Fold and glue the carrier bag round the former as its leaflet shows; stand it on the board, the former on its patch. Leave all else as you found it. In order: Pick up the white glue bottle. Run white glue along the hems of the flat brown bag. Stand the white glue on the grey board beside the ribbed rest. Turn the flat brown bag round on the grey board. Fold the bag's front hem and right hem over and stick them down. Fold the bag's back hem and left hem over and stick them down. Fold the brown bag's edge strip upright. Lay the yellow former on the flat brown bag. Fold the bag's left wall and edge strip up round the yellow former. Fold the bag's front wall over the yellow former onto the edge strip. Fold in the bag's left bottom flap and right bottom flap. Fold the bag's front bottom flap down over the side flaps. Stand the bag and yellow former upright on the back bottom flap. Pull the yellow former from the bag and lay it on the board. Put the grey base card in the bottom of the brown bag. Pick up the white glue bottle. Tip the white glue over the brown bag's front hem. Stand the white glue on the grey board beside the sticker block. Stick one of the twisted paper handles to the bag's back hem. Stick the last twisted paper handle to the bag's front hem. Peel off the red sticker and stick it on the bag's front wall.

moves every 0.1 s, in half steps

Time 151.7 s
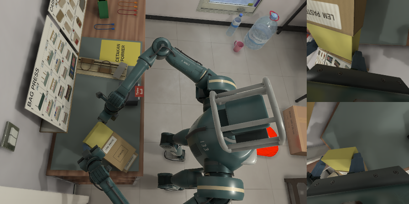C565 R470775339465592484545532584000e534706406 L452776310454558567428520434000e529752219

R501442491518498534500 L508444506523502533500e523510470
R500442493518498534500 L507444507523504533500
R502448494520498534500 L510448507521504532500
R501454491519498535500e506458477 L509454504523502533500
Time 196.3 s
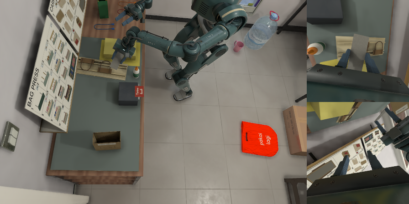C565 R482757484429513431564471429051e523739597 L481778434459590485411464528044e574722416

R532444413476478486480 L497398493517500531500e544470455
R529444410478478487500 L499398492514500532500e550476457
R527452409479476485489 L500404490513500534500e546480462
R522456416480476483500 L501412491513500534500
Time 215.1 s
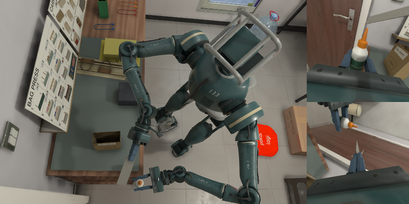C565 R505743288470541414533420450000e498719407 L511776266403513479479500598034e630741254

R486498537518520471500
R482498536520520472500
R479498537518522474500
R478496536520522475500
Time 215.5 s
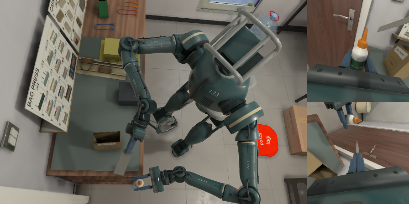C565 R502742296468558425508423437000e498713409 L511776266403513479479500598034e630741254

R475498536520524475500 L500498500
R474496533520524475500
R473498532522524476500 L500498500
R471496531520524478500 L500498500
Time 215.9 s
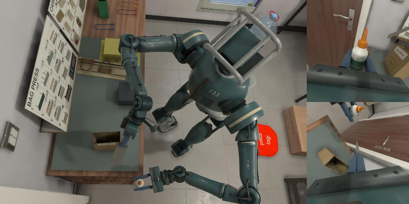C565 R497742303469574440483434427000e498709409 L511776266403513479479500598034e630741254

R471496531522524479500 L499496502
R471496531522524479500 L499496502
R469496530522524479500 L499496502
R468496529523526482500 L500496500
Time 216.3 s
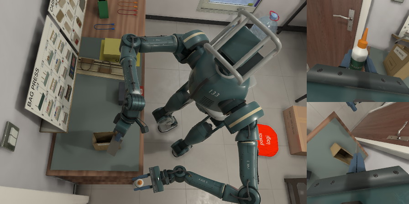C565 R490741309473587458461450422000e500706406 L511775266403513479479500598034e630741254

R467496526523526482500 L498496499
R468496524524526483500 L498496499
R468496524524526483500 L497496500
R467494523524526483500 L499496502
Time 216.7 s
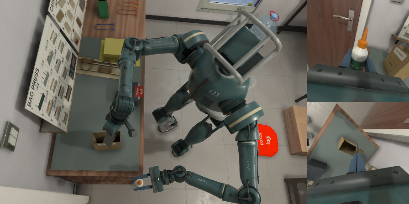C565 R484740314479595479441470424000e503704400 L511775266403513479479500598034e630740253

R465494522526524484500 L499496502
R467496519525522486500 L499496502
R480498511516516491500
L500498500
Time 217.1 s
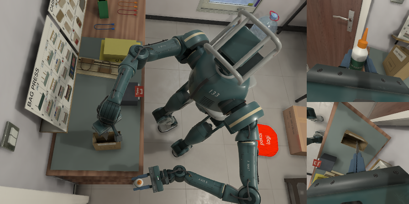C565 R478740318488599497428489431000e508702389 L511774266403513479479500598034e629740253

hold
hold
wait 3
L501500498
hold
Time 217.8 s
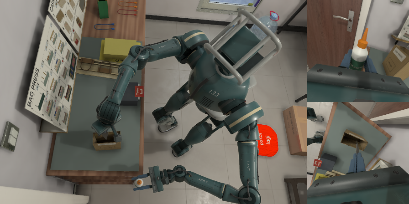C565 R478740318487599498428489431000e508702389 L511774266403513479479500598034e630740253

hold
hold
R496520499
R494540498500500503500
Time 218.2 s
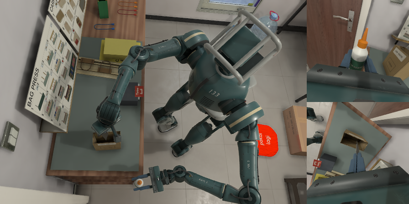C565 R477742318487599498428489431000e508703389 L511774266403513479479500598034e630740253

R491552499
R491550499499504502500e491516509
R491550499495516504500e489516509
R491552499494530505500
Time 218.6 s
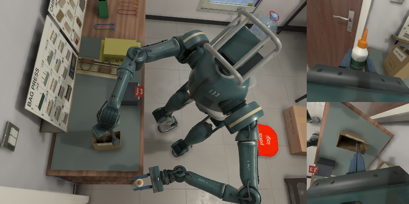C565 R475753318484599497423486437000e506707391 L511774266403513479479500598034e630740253

R491552499492536504500
R490552500492538504500
R490550500492538504500
R491552499492538504500
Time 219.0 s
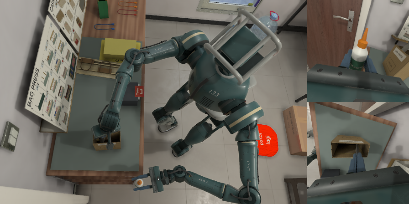C565 R473764318480598497410481462000e504713392 L511774266403513479479500598034e630740253

R491552499493532507500
R493554500493528507500
R493552500493526507500
R494554501493524507500e497518505
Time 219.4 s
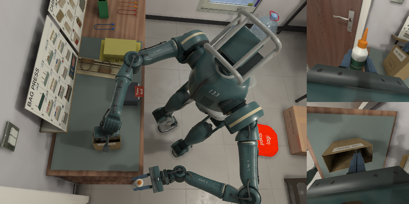C565 R472775317475597496405475482000e503719393 L511774266403513479479500598034e630740253

R496548499494518508500
R496540499495514507500
R496532499
R496524499499502502500
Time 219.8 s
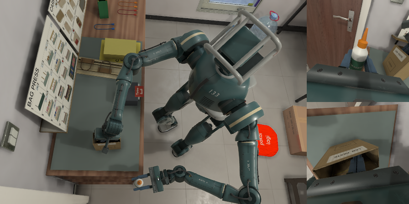C565 R471783317471596496405471491000e503722393 L511774266403513479479500598034e630740253

R498514499500500503500
R500504500
hold
hold
hold
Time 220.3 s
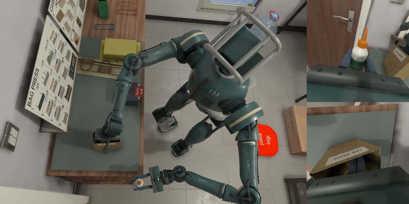C565 R471784317470595496405470491000e503723393 L511774266403513479479500598034e630740253

hold
R500498500500500500516
hold
hold
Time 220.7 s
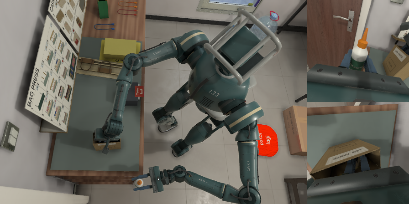C565 R471784317470595496405470491016e503723393 L511774266403513479479500598034e630740253

hold
R500500500500500500514
hold
hold
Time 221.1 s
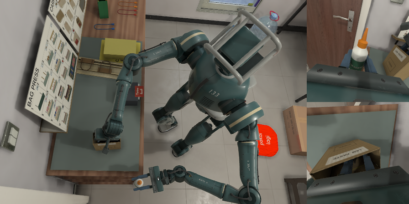C565 R471784317470595496405470491030e503723393 L511774266403513479479500598034e630740253

hold
R500500500500500500514
hold
hold
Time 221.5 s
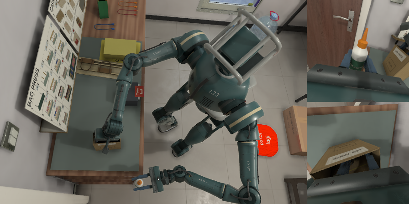C565 R471784317470595496405470491044e503723393 L511774266403513479479500598034e630740253

hold
R503492500
R509474501
R512456501
R512446501
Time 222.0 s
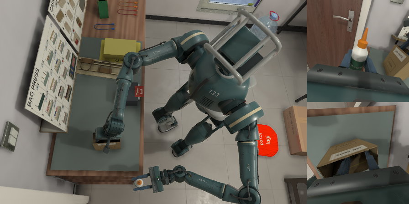C565 R472779317470595496405470491044e503720393 L511774266403513479479500598034e630740253

R507438500
R502430501
R503436482
R505458447
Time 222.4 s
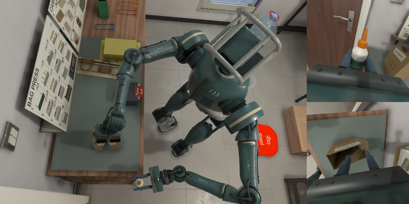C565 R473766317470595496405470491044e504714393 L511774266403513479479500598034e630740253

R507478424
R508488425
R507490434
R505492455
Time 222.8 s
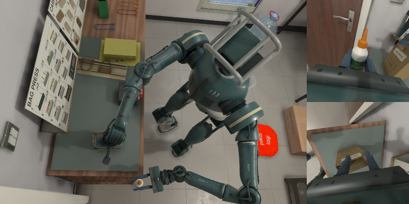C565 R475762302471596497405470491044e517714374 L511774266403513479479500598034e630740253

hold
R498500496
R497500500
hold
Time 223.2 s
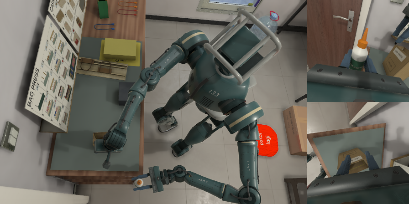C565 R475762300470595497405470491044e522715370 L511774266403513479479500598034e630740253

hold
R498496503498500499500 L501492506510500497500
R495492507494500498500 L500482514525502493500
R493490510491500496500 L498474523535502492500
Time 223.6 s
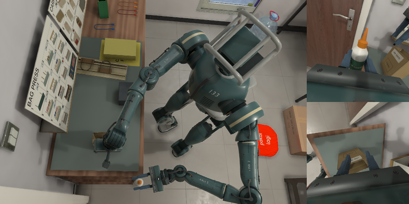C565 R475761300471596495405470491044e519714372 L511772267403517480479493597034e630738253

R494492513492500494500 L498472528539502490500
R494494515493500495500e471488534 L498472530539500490500
R493494517493500495500 L497472532539500490500
R491496520492500497500 L494476533539498490500
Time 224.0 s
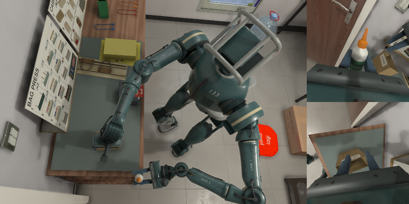C565 R473759303474596490404473493044e513712379 L510767273405527487478468592034e630733252

R491498520492500497500 L492476536539498490500
R490498525495500497500 L491476538538496488500
R490500528495500497500 L490476539538496488500
R489502529495500497500 L489478541538496488500
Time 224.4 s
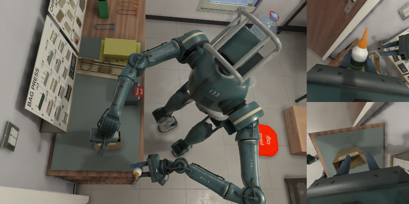C565 R471759308476596485403475494044e507712388 L508761281408538493472446579034e625728252

R488504531495500497500 L486480544537494489500
R487504532495500497500 L485480546537492489500
R488506535495500497500 L484480547538492488500
R486508537497500498500 L482480546536492486500
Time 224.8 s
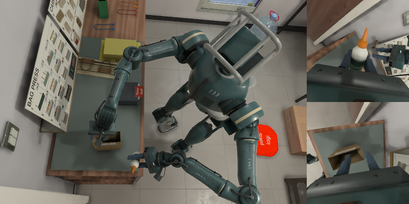C565 R468760314478596482403476495044e502713397 L505757290411546500463429560034e618725252

R485510539497500498500 L481482548536492486500
R486512541 L480484549535490488500e453482511
R485512543497500498500 L479486551535488488500
R485514543 L478488553535488485500
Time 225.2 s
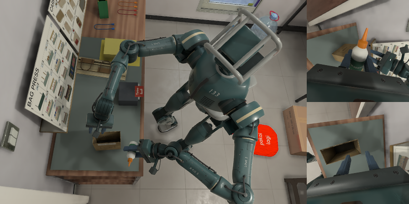C565 R465762323479596480403477496044e498715406 L501754301416553507453420537034e609721254

R483516545 L477490554535488485500
R485516546 L474488555534488487500
R484518547 L474490555534488487500
R484520547e494504547 L472494554535486485500
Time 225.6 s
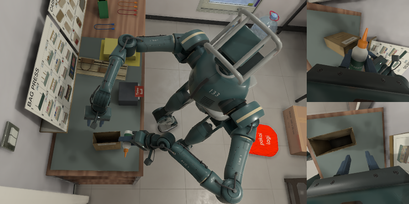C565 R462765332479595479403478496044e496717416 L496752312421559514442419513034e598721258

R483520549 L472496554535484485500e451498524
R483520549 L472498554534484487500
R483522549 L471498553534486487500
R484526550502500501500 L468502553534484487500
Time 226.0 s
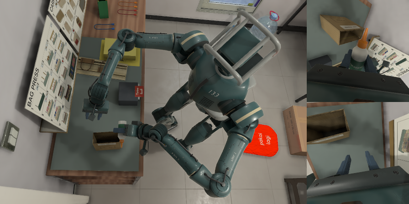C565 R458770342479595479403477496044e495719425 L489751323425563520434426486034e588721264

R484526550503500502500 L469506551532484486500
R484528550505500503500 L470508550532484486500
R484528547506500502500e501506533 L470510547533482484500
R485530546506500502500e503502531 L469514544533482484500
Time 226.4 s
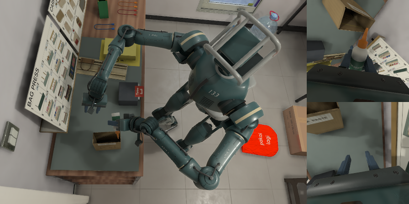C565 R454775353477596482403476495044e495722433 L483753334429565527430440461034e579724270

R486530544506500502500 L467516543532482486500
R487532542508500503500 L469524537532482486500
R487532540508500506500 L470524533531482487500
R489532536510500507500 L473530528532482486500
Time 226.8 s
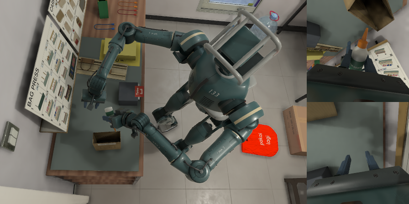C565 R451782362474596487404473494044e495723438 L476758342432566533431459440034e572729277

R491532533511500505500 L474534523532482486500
R495532528511500505500 L475538514531482487500
R497530522511500505500 L478542507528482488500
R498520513509500504500 L485532504520486492500
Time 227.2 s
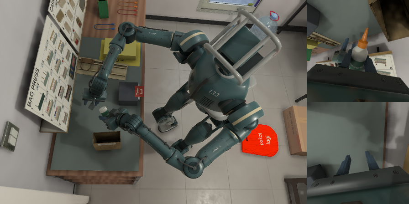C565 R450789368470595494405470492044e495725440 L471765345434565539437481425034e569737282

L493514500510494497500
R500502500 L498500499
hold
hold
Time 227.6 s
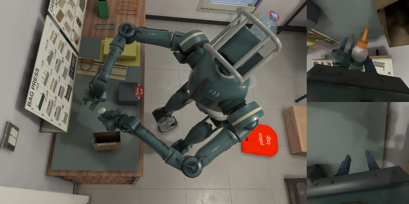C565 R450790368470595496405469491044e495725439 L470767345434564540439485422034e569738283

L501504491
L502512477
L502514470
L501510474
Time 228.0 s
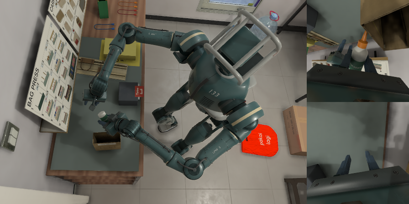C565 R450790368470595496405469491044e495725439 L470769341434564540439485422034e571740281

L491504484
L480500491
L469500495
L467498499
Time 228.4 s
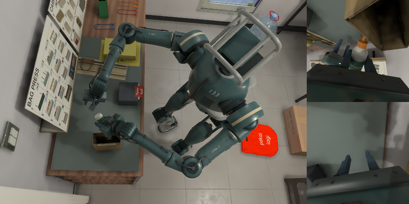C565 R450790368470595496405469491044e495725439 L466770339434564540439485422034e569740283

L467498499
L468498497
L466500496
L466500496
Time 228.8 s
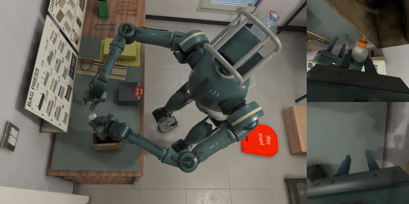C565 R450790368470595496405469491044e495725439 L459770338434564540439485422034e565739288

L467500499
L468500497
L475492507
L486482524500498500500
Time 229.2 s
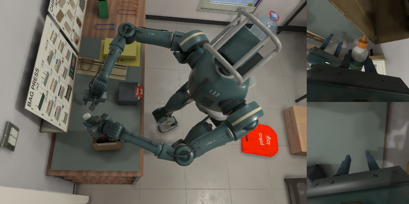C565 R450790368470595496405469491044e495725439 L453769339434564540439485422034e561738295

R501500498499500502500 L494470525503494500500e491476509
R502500494 L500460510506486499500
R503500492498500503500 L506452485509476501500
R502500490498500503500 L510448465513468502500
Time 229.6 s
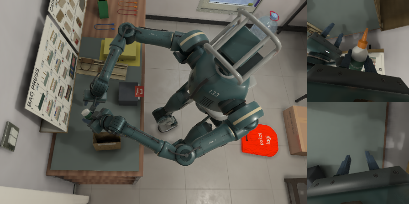C565 R450790367468595495406468491044e495726439 L453761340429562534449489415034e561733294

R502502490498500503500 L514450449516464501500
R502502490498500503500 L517454441517464500500
R503502492498500503500 L522462437517464500500
R502502494498500503500 L523468436516464501500
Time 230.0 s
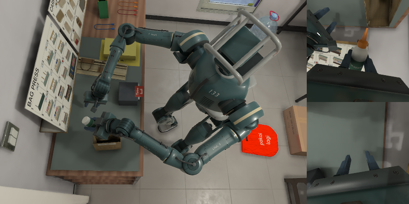C565 R451790365466594494407465492044e495726439 L457752327422558521473499404034e566730284

R501500496 L525476432518464503500
R501500496 L527484431520464502500e533502460
L528494429520464502500e535502461
R500500500 L528500432519464501500e533508467
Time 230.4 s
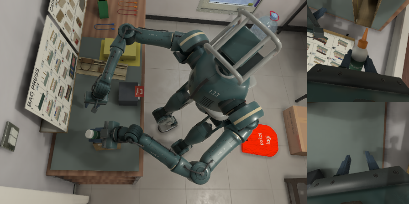C565 R451790364465594493407465492044e495726438 L463749313417555508499512401034e573730276

L529510435519464501500
R499500504 L528516439519464504500
R498500506501500498500 L527526443519466504500
R498498506 L526532450519466504500
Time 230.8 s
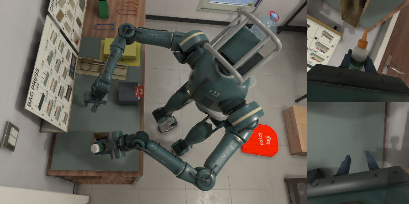C565 R450790366466594494406466492044e495726439 L469753300416553494523526406034e580736270

R497498508502500497500 L523542457520464502500
R498498510503500495500 L520550468519464504500
R496498512 L515554479518468503500
R499498512502500497500 L511554488515472503500e503534510
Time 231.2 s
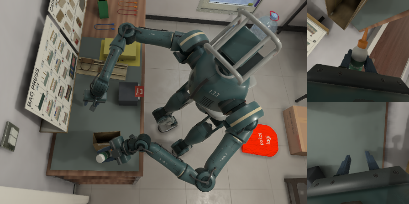C565 R450790367468595495406468491044e495726439 L473763294418553480544539419034e584744270

R499500509502500497500 L507538497510480502500
L503518500504490501500
hold
L500498500
hold
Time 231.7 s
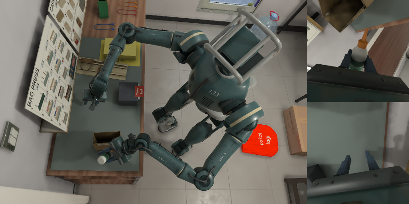C565 R450790368469595496405469491044e495726440 L473767294419553476549541424034e583747271

L499504512
L496512524
L495516531
L497510525
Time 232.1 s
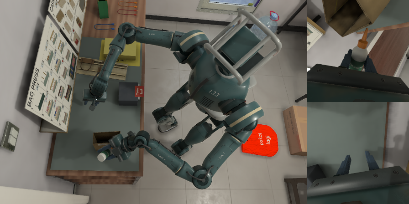C565 R450790368469595496405469491044e495726440 L473768298419553476549541423034e582749273

L491506513
L478502504
L468500500
L467498499
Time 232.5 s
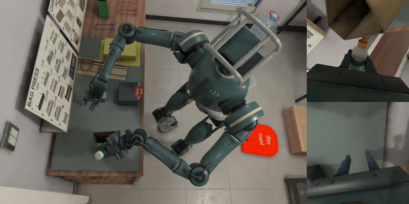C565 R450790368469595496405469491044e495726440 L469769299419553477549541423034e579749276

L468498497
L468498497
L466500496
L467500499
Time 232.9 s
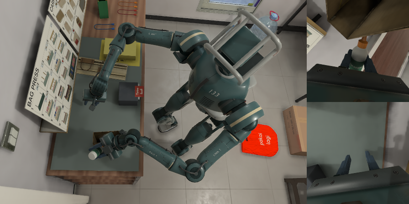C565 R450790368469595496405469491044e495726440 L462769299419553477549541423034e574748280

L468500497e477486518
L468498497
L475494490
L489488480
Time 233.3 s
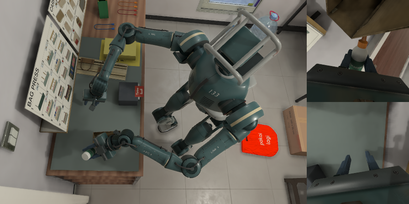C565 R450790368469595496405469491044e495726440 L455769298419554476549541423034e570745284

L502484472
L505484469
L503488478
hold
